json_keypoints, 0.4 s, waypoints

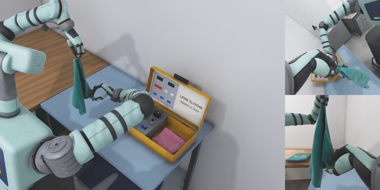R 457 66 987, -58 57 -58, 43 82 38, 18, tips 13 24 105, 18 55 105, 3 55 105. L 431 127 1193, 0 0 -100, -9 100 0, 0, tips 11 -39 102, 17 -47 105, 4 -42 103. Base. Camera -219 -754 1910, 60 47 -65, 65 -76 6
{"right": {"points": [526.5, -3.2, 1057.0, 448.9, 50.2, 980.3, 465.2, 81.2, 994.7], "thumb": [12.8, 24.2, 104.7], "index": [17.9, 54.6, 105.1], "middle": [3.4, 54.8, 104.8]}, "left": {"points": [430.9, 127.2, 1312.5, 429.7, 136.8, 1192.5, 431.5, 116.9, 1192.5], "thumb": [10.8, -38.8, 101.9], "index": [17.2, -47.1, 105.3], "middle": [3.6, -42.3, 102.7]}, "base": [0.0, 0.0, 0.000]}

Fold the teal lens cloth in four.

{"right": {"points": [515.8, 8.9, 1047.8, 438.3, 62.3, 971.0, 454.7, 93.4, 985.5], "thumb": [12.9, 24.5, 104.9], "middle": [3.4, 54.9, 104.8]}, "left": {"thumb": [14.9, -50.8, 96.4], "index": [16.8, -34.4, 99.6], "middle": [3.9, -40.0, 101.5]}, "base": [0.0, 0.1, 0.000]}
